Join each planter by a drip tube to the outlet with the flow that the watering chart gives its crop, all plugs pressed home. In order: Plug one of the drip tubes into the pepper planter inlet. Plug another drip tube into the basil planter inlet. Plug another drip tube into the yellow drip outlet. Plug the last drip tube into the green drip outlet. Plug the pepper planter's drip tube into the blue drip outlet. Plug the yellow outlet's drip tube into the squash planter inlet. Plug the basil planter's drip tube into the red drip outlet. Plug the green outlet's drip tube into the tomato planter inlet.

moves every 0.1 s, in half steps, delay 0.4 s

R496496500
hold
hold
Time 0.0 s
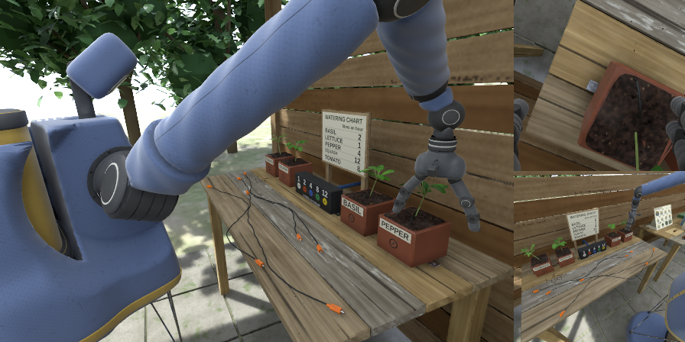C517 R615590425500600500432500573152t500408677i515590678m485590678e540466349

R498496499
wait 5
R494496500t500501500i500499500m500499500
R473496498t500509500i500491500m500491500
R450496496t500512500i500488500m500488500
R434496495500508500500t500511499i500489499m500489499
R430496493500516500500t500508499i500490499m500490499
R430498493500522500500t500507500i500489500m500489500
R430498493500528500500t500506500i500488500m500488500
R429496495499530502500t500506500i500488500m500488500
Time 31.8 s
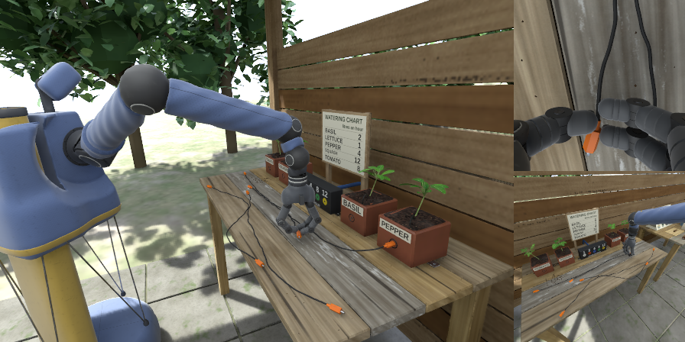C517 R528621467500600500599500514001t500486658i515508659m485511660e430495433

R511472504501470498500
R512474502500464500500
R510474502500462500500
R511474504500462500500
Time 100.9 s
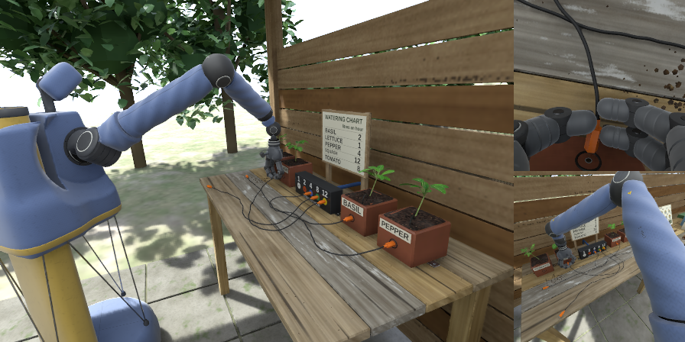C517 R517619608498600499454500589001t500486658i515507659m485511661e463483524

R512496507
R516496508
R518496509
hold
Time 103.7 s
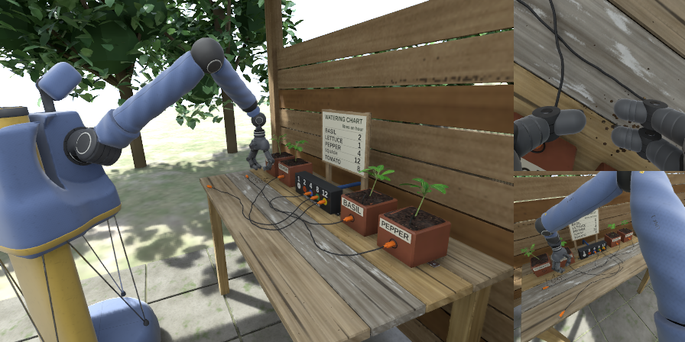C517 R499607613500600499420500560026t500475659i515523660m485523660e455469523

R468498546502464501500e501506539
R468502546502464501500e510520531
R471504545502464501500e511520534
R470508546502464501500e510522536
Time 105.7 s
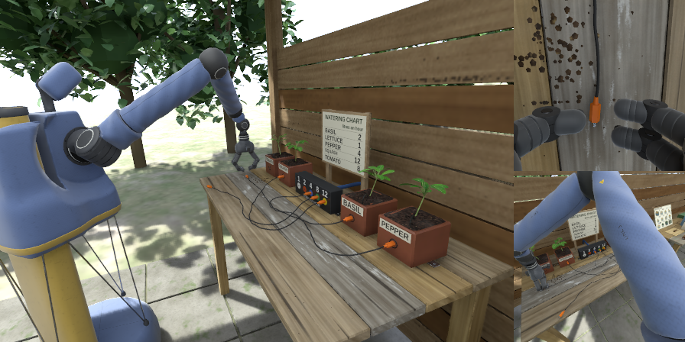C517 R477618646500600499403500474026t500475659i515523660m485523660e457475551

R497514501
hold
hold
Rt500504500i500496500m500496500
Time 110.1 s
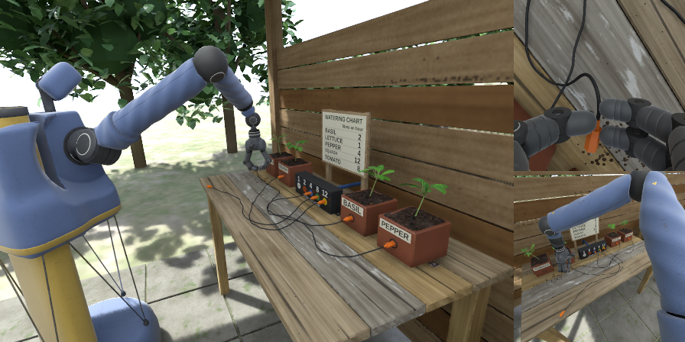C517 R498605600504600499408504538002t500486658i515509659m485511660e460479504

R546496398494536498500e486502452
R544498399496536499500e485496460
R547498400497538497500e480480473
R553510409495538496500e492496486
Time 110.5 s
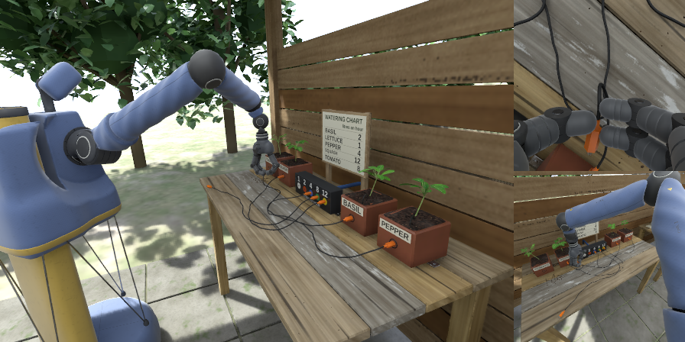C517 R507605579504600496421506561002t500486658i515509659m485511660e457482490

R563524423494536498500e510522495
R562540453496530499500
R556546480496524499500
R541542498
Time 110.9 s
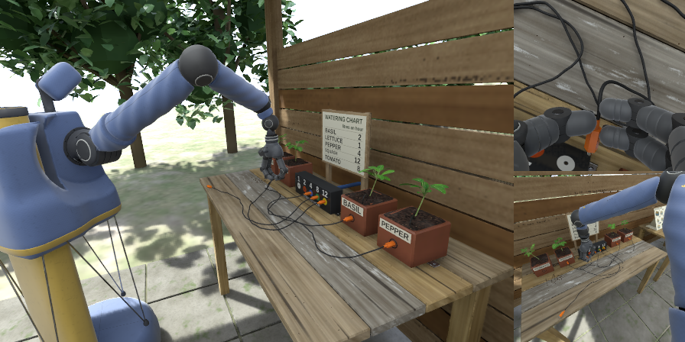C517 R518606558503600493440508580002t500485658i515509659m485511660e454480482

R528528506499504497500
R511512506
hold
R496496499
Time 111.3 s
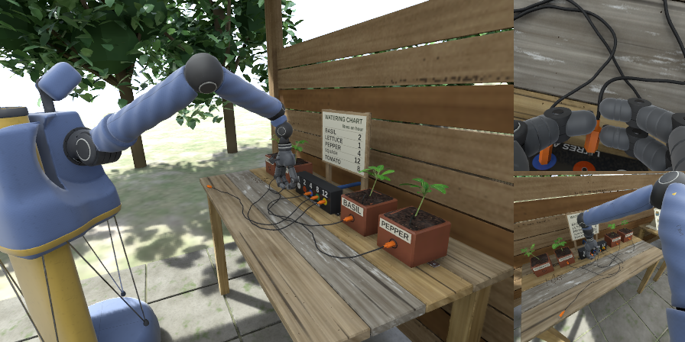C517 R530616552501600490455509589002t500485658i515509659m485511660e459487485

hold
R498498499
R504498501501500498500
R511500506501500496500
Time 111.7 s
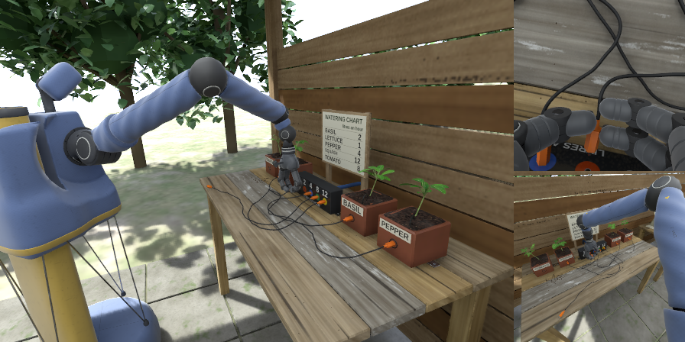C517 R532618553502599490455510589002t500485658i515509659m485511660e460489486

R514502507
R514502507503500497500
R514498507
R513496505
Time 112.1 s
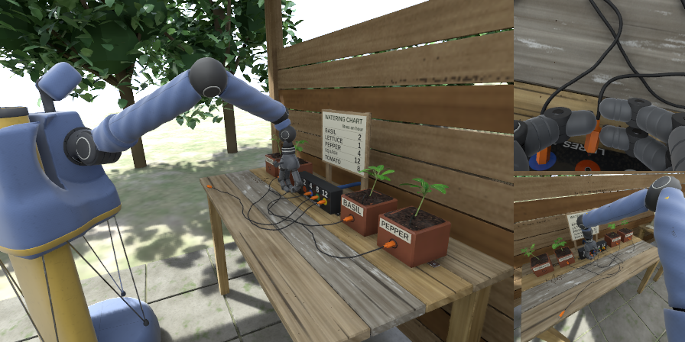C517 R533618553503600491455510589002t500485658i515509659m485511660e460489487

R511496504
R509496503
R509496503
R509496503
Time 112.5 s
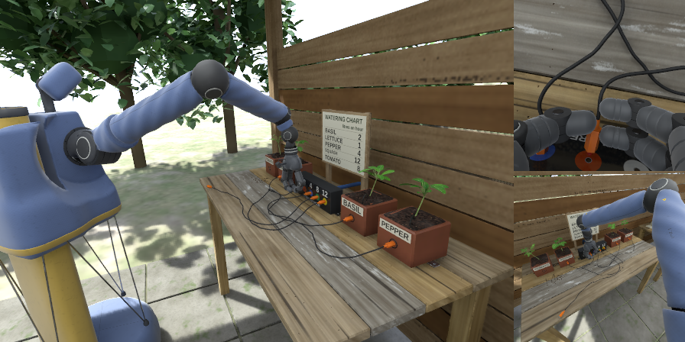C517 R537619555504600492455509589002t500485658i515509659m485511660e461490488

R511496504
R515496506
R517496506
R518496509
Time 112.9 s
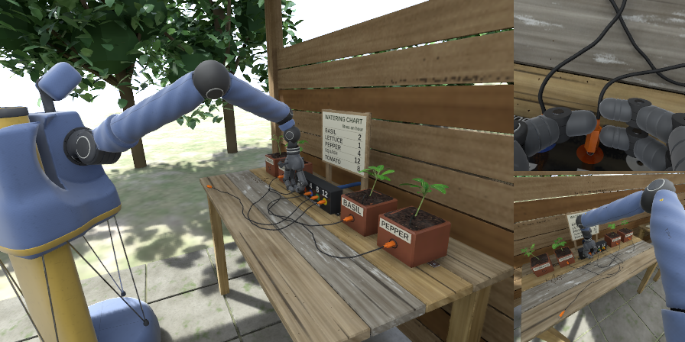C517 R539619556504600492455509589002t500486658i515509659m485511660e462491490

R512496507
hold
hold
R506496502t500501500i500500499m500497499
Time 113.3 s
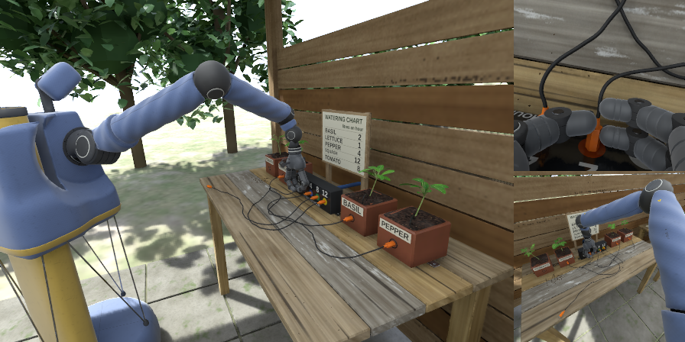C517 R540619556504600492456509589002t500486658i515509659m485511660e463491492

R500496500500498500500t500496500i500506500m500503499
R498496499t500491501i500512501m500510500
R498496499t500490501i500513501m500512500
Rt500490502
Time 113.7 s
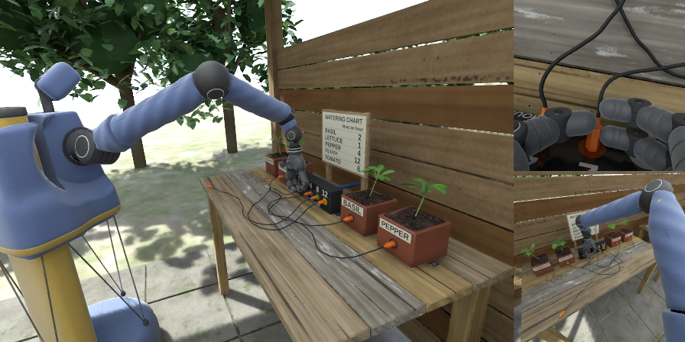C517 R540619556505600492456509589002t500486658i515509659m485511660e463492492

R495492496t500494501
R491480497t500498501
R485466494t500501500
R472452490
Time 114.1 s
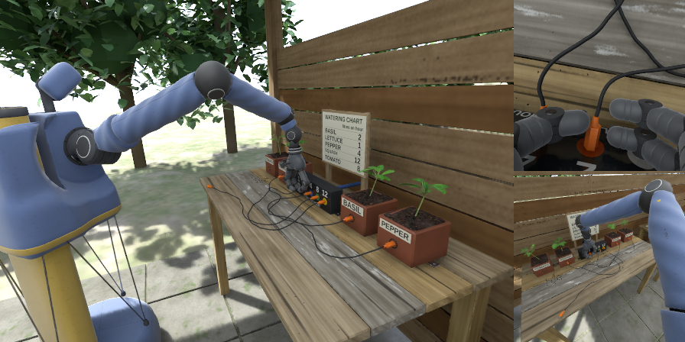C517 R541620556505600492455509589023t500476659i515522660m485522660e463491492

R457444484500498500500
R439452482500490500500
R426468486500482500500
R421482501499472502500e477478470
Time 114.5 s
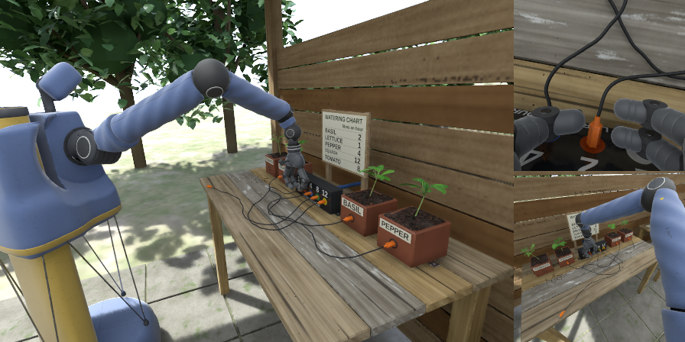C517 R539615555505600492455509589026t500475659i515523660m485523660e461489490

R420490515501466503500e481480482
R423494529501464503500
R427496537501464503500
R427496541501462503500
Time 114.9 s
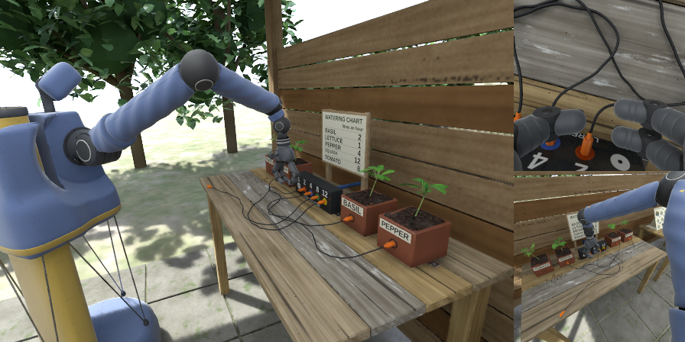C517 R526607553506600493447509584026t500475659i515523660m485523660e455484480

R428498544501462503500
R428496546501464503500
R428496546501464503500
R430496546503462503500
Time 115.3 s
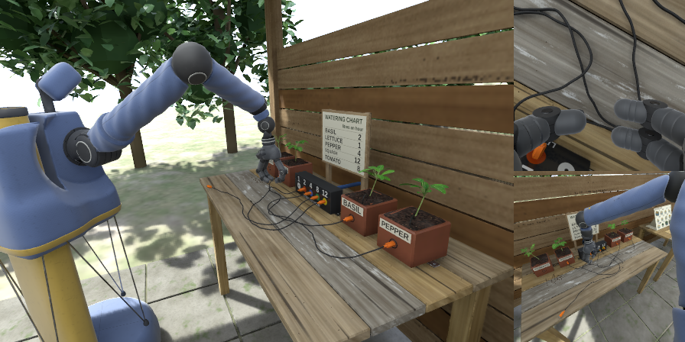C517 R511607559507600495427509568026t500475659i515523660m485523660e451479477

R430496545502462505500
R430496545500462504500e505492521
R430496545501464503500e504490525
R430496545501464503500
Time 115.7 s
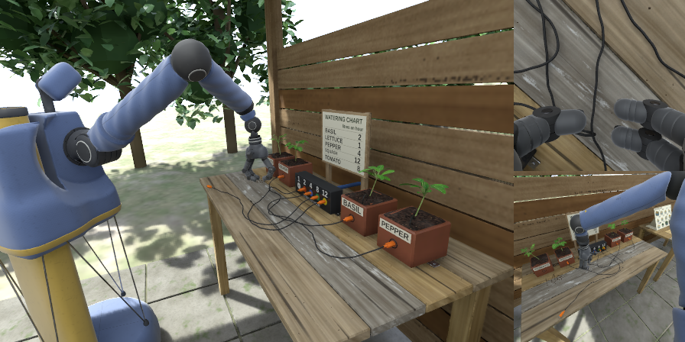C517 R496607569507600497411508546026t500475659i515523660m485523660e450476479

R428498546501462503500
R428496546501462503500
R428496544501462503500
R428496544500462504500
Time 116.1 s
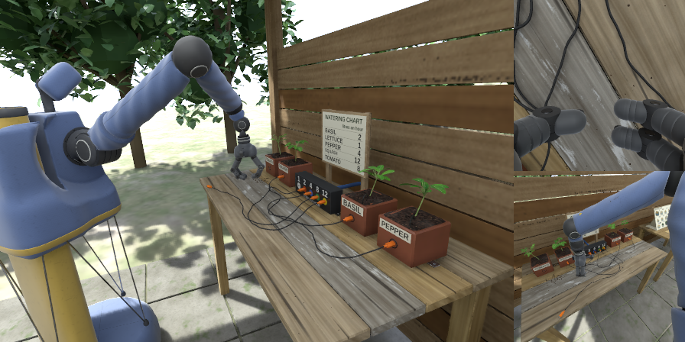C517 R482607578506600499402506520026t500475659i515523660m485523660e450474483

R430496546500464504500
R430498546501464503500
R430498546501462503500
R430498545501462503500
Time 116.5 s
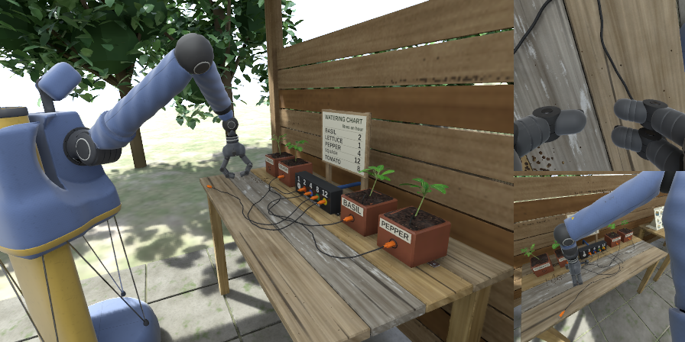C517 R468607588505600500400505493026t500475659i515523660m485523660e451471490

R430500545500464504500
R430504545500464504500e499484559
R430510545501464503500
R433516543501462503500
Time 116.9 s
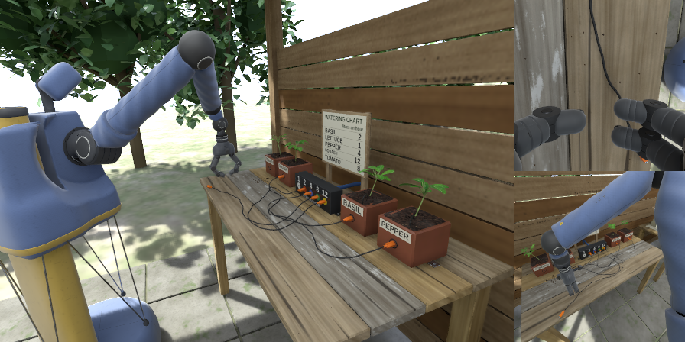C517 R451607599503600501407503463026t500475659i515523660m485523660e451466503

R436522540501464503500
R447522534499470502500
R461520526499476502500
R478510513501486503500
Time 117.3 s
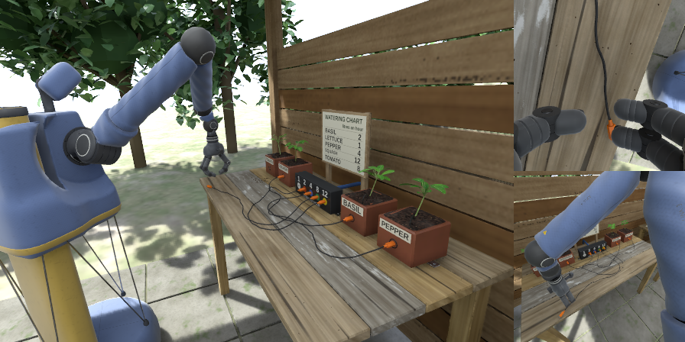C517 R437609609501600500420501440026t500475659i515523660m485523660e450461518

R490502503
hold
hold
R503516497
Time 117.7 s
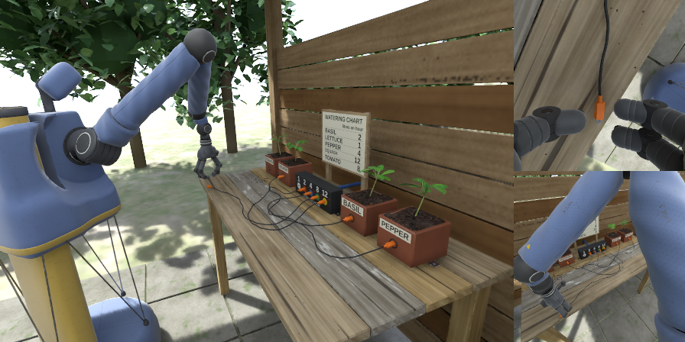C517 R429614614500600499432500427026t500475659i515523660m485523660e450461530

R507534494
R509546493
R507546494
R502542494
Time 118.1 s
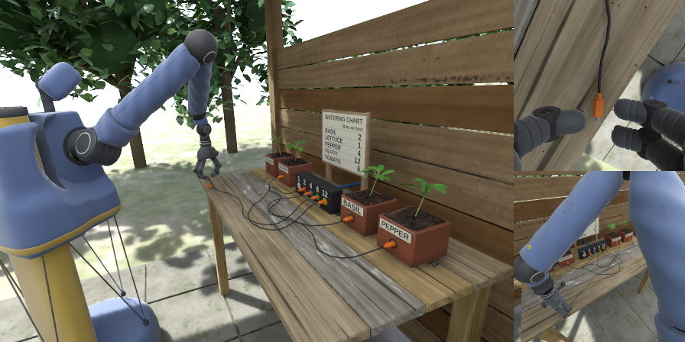C517 R429615614500600500432500426026t500475659i515523660m485523660e450462529

R499534497501500498500
R496524499
R496514499
hold
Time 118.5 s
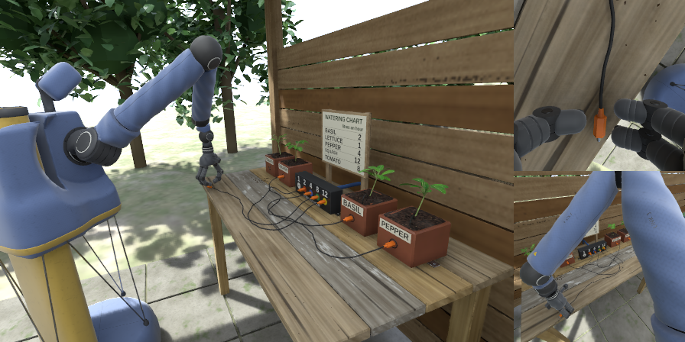C517 R431625613499600500432500427026t500475659i515523660m485523660e454467533

hold
hold
Rt500504500i500496500m500496500
Rt500505500i500495500m500495500
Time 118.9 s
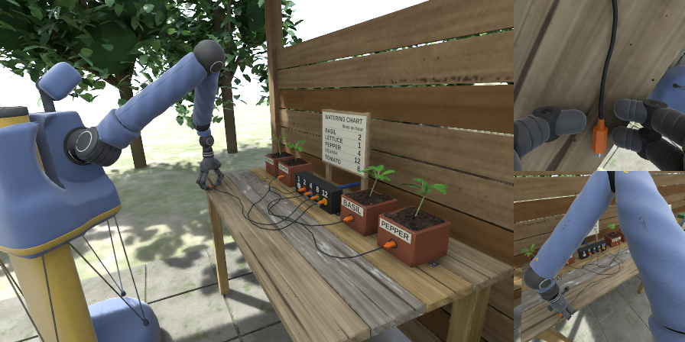C517 R431629613500600500432500427025t500475658i515523660m485523660e455469535

hold
Rt500503500i500495500m500495500
Rt500502500i500495500m500495500
R497498501t500503500i500495500m500495500
Rt500503500i500495500m500495500
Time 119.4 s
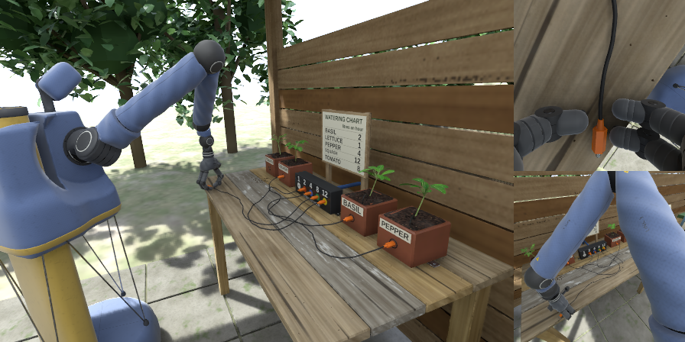C517 R431629613500600500432500427018t500479658i515520660m485520660e455469535

Rt500503500i500495500m500495500
Rt500504500i500495500m500495500
Rt500499500i500495500m500500501
Ri500495500m500501500
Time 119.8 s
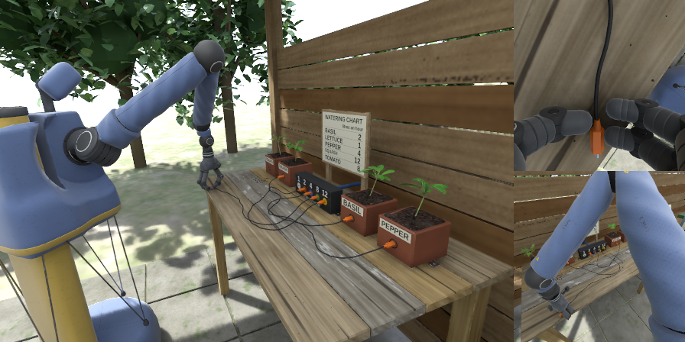C517 R431629613500600500432500427011t500482658i515515660m485515660e455469535

Ri500495500
Ri500495500
Rt500504499i500499499m500498499
Ri500500499m500497499
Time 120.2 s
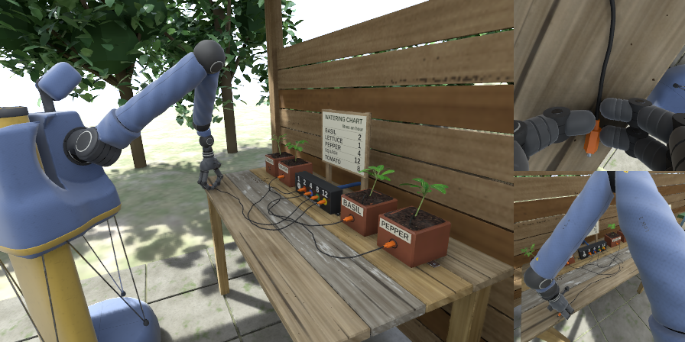C517 R431629613500600500432500427003t500484658i515509660m485511660e455469535

R498496499i500500499
R498492499t500503499m500497499
R498486499
R496480499
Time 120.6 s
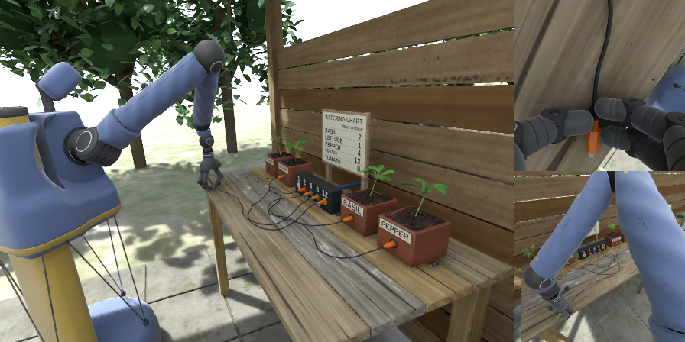C517 R431629613500600500432500427003t500483658i515504660m485512660e455469535

R496476499i500498499m500497499
R498468499
R498464499
R498474499t500503499
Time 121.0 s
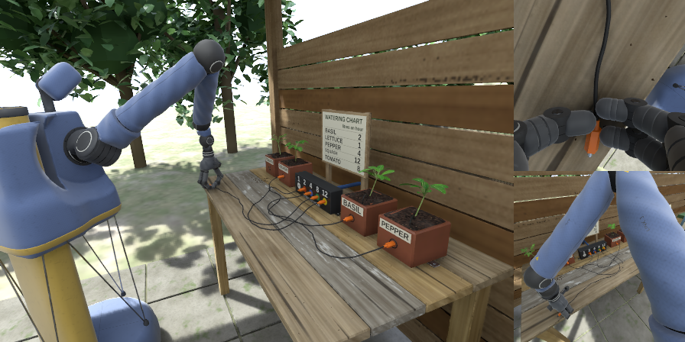C517 R431628613500600500432500427001t500485658i515506659m485511660e455469535

hold
hold
hold
R506478507500510500500
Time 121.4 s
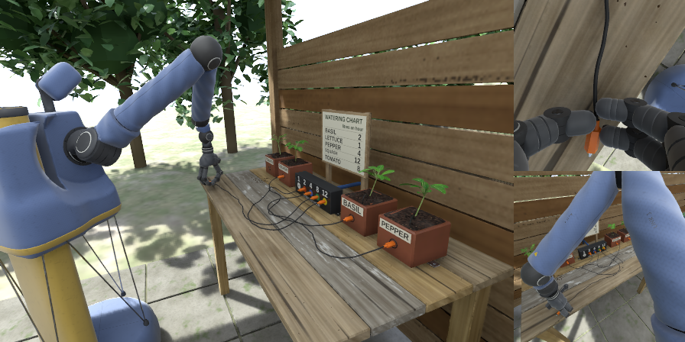C517 R431622613500600500432500427001t500485658i515505659m485511660e453465531

R517460513500522500500
R526450516500532500500
R528454517500536500500
R531460520500538500500
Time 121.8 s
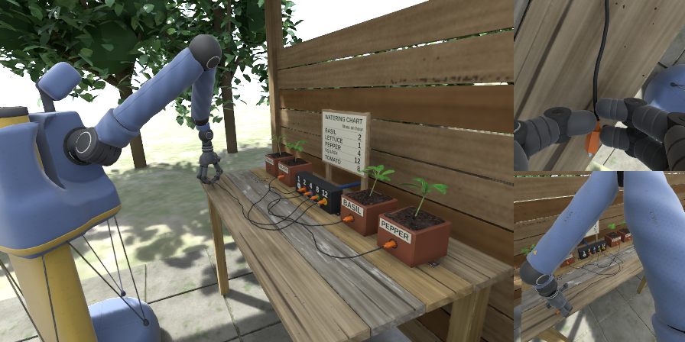C517 R431621613500600500432500427000t500486658i515506659m485511660e453465530

R534464523498540499500
R538470525499540497500
R540474525499540497500
R542480526500540500500
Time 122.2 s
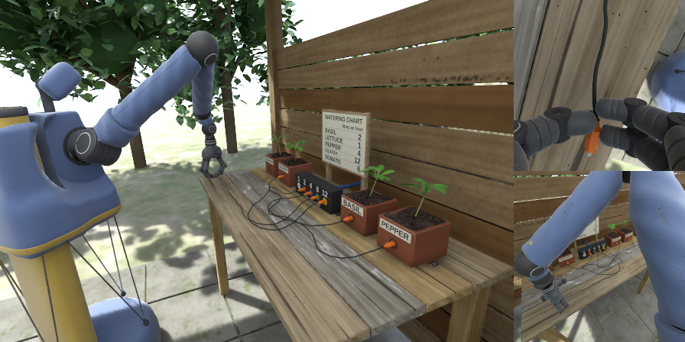C517 R437612617499600500417500445000t500486658i515506659m485511660e451462527

R543484527500542500500
R545492527501540498500
R545496529501540498500
R544496531501540498500
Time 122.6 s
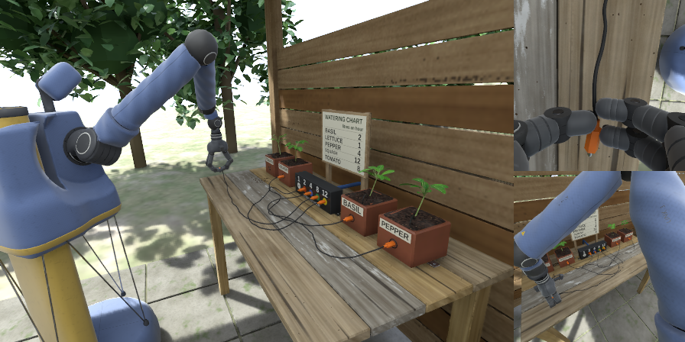C517 R445607622500600500404500471000t500486658i515506659m485511660e451462528

R545496529501540498500
R545496527500540500500
R545496527500540500500
R543498527499540497500
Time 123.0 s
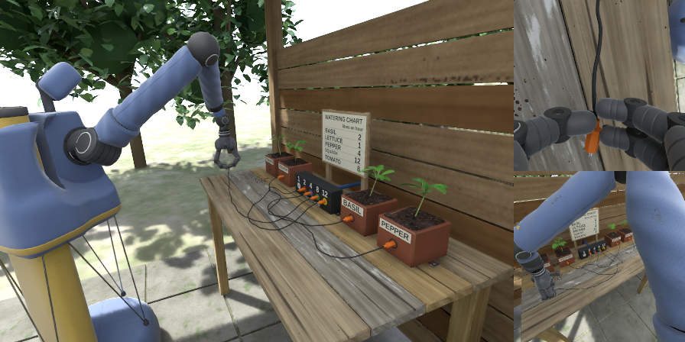C517 R455605628500600500400500500000t500486658i515506659m485511660e452464532

R545496529499540497500
R545496529501540498500
R545498527501540498500
R543502527501540498500
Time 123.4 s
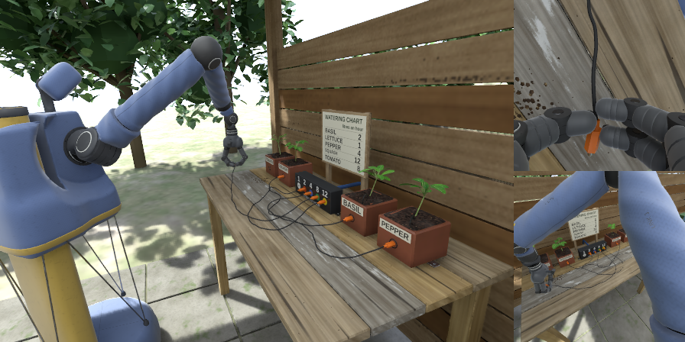C517 R465605634499600500404499529000t500486658i515506659m485511660e454467537

R543504527500540500500
R544508525500540500500
R544514525501540498500
R541518522501540498500
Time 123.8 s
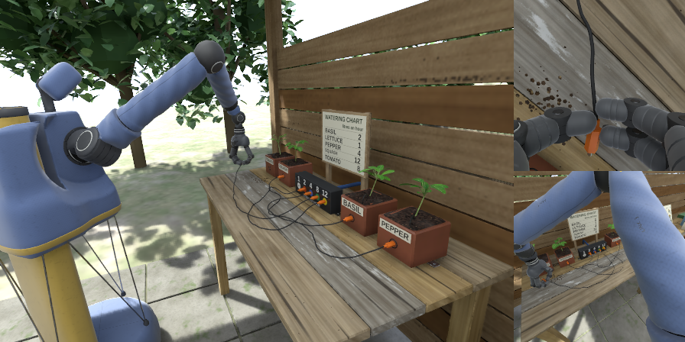C517 R475606640500600499417500556000t500486658i515506659m485511660e455470543

R540522519501538498500
R540526519501534498500
R536530518501526498500
R529528513501514498500
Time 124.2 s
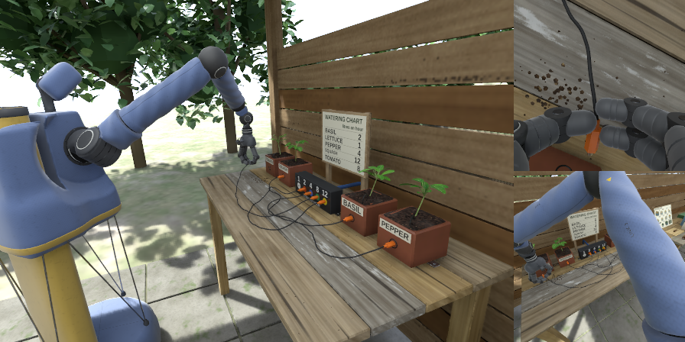C517 R485609646499600499437500577000t500486658i515506659m485511660e457476549

R523524508
R511512504
hold
R498494499
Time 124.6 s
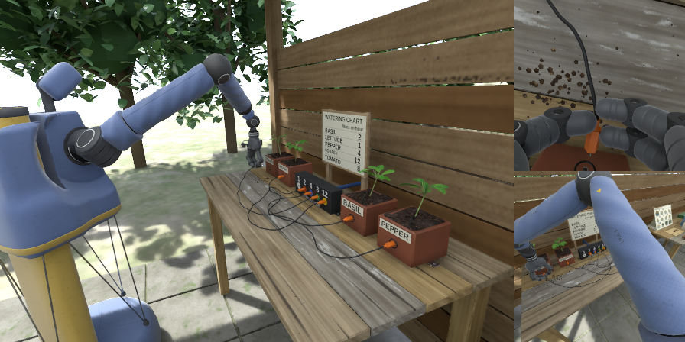C517 R493615650499600499455501589000t500486658i515505659m485511660e460482555

hold
hold
hold
R509502505503500499500
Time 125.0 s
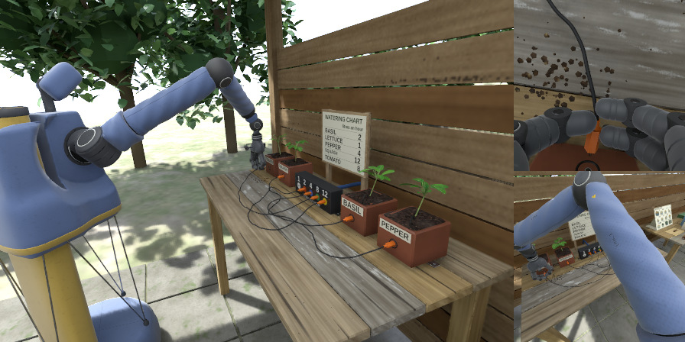C517 R496618650500600499456501590000t500486658i515505659m485511660e460483556

R522506510
R524504509
R518500509
R511496506
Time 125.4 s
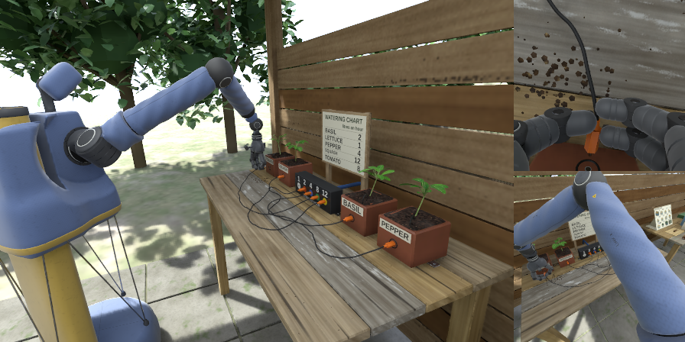C517 R496618651500600499455500590000t500486658i515505659m485511660e460483556

R508496503
R508496503501500498500
R509496503m500496498
R513496505
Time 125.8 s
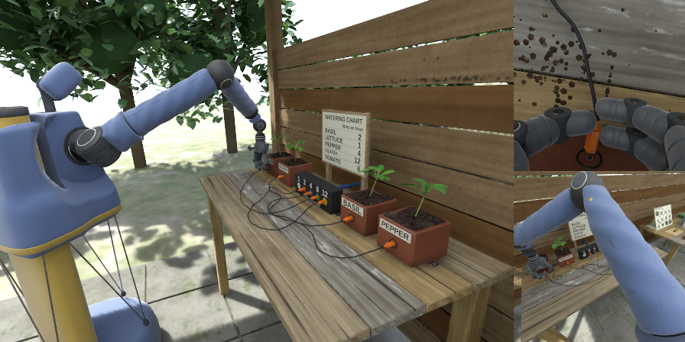C517 R501619653500600500455500590000t500486658i515505659m485511660e460485559

R515496506
R517496506
R519496507
hold
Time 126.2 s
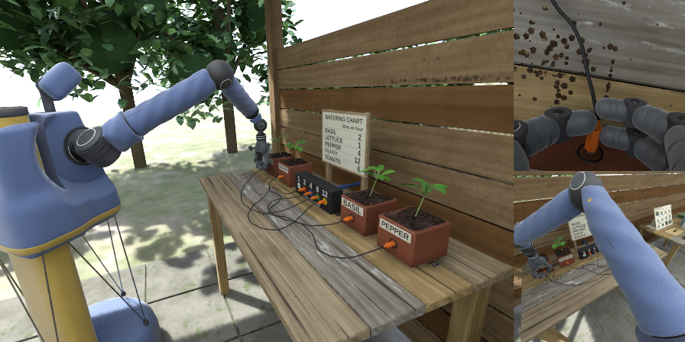C517 R503619653501600500455500590000t500486658i515505659m485511660e460485560

R512496507
hold
hold
R506496502t500502499i500500499m500498499
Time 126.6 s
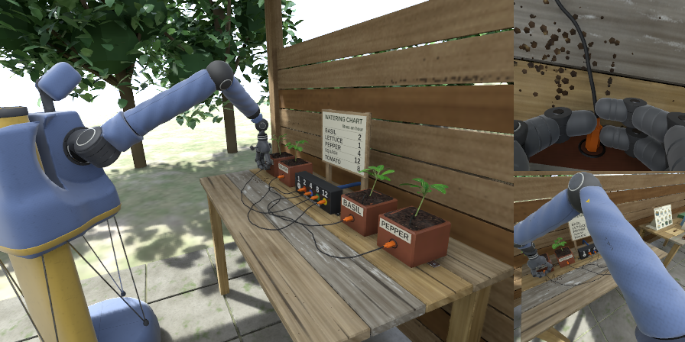C517 R504619654501600500456500590000t500486658i515505659m485511660e460486561

R500496500t500497500i500507501m500504500
R500498500t500491501i500515501m500510500
R500496500t500490501i500517501m500512500
Rt500490502m500509500
R495492496t500494501
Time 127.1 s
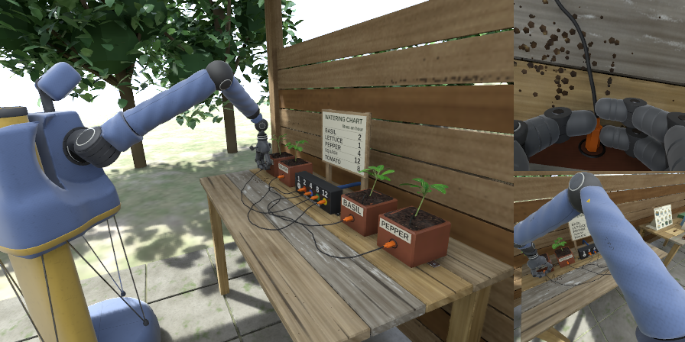C517 R504619654501600501456500590001t500485658i515507659m485512660e460486560

R491480497t500498500
R485466494
R476448491t500501500
R466434488
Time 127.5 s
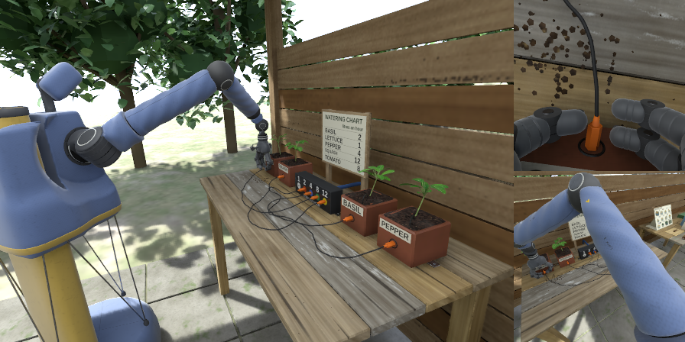C517 R505620654501600500456500590025t500475659i515522660m485523660e460485560

R459428485
R451430482
R447434481
R446436480
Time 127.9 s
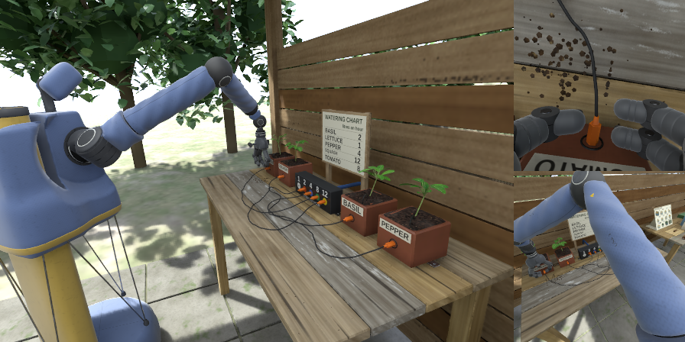C517 R500610652501600501455500590026t500475659i515523660m485523660e458480556

R444438479
R444438479
R447442481
R451446482
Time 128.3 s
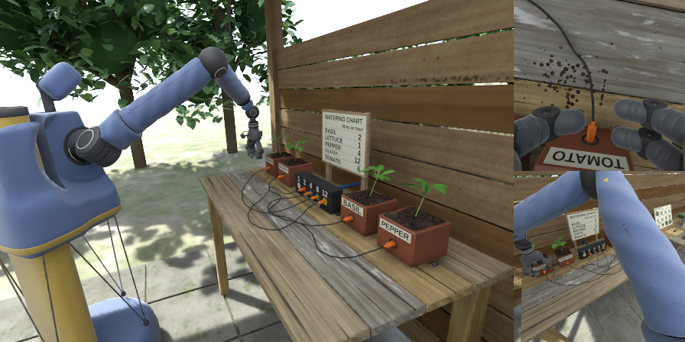C517 R492598649501600501455500590026t500475659i515523660m485523660e456474549

R461458485
R474472490
R487486495
hold
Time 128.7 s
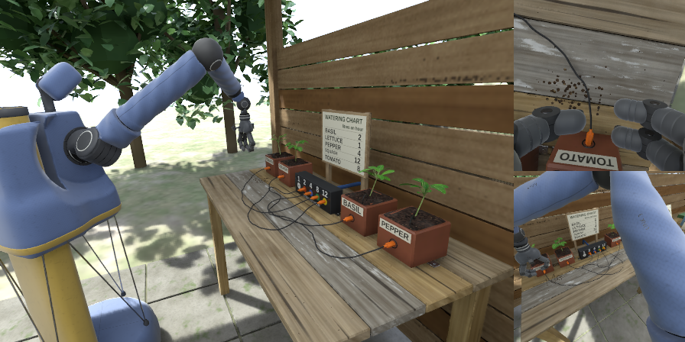C517 R479585644501600501455500590026t500475659i515523660m485523660e452465540

hold
hold
hold
hold
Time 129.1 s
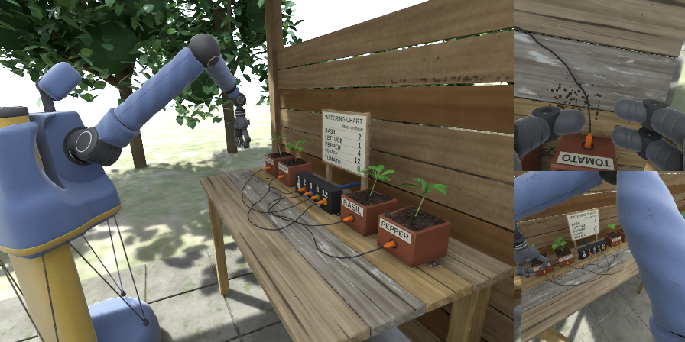C517 R476582643501600501455500590026t500475659i515523660m485523660e451463538

hold
hold
hold
hold
